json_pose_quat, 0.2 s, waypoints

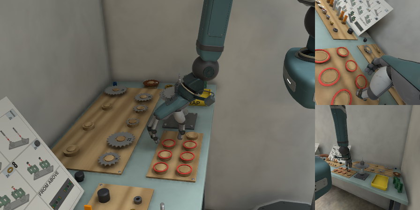R 488 169 32, 2 1 -100, 94 33 2, 54, tips 15 12 124, 23 82 125, 7 81 125. Base. Camera 316 952 533, 22 -87 -44, -97 -22 -5
{"arm": {"position": [0.488, 0.169, 0.032], "rotation": [0.004, 0.577, 0.817, 0.008], "gripper": 0.054, "thumb": [0.015, 0.012, 0.124], "index": [0.023, 0.082, 0.125], "middle": [0.007, 0.081, 0.125]}, "base": [0.000, 0.000, 0.000]}

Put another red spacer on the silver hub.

{"arm": {"position": [0.487, 0.170, 0.020], "rotation": [0.003, 0.576, 0.817, 0.009]}}
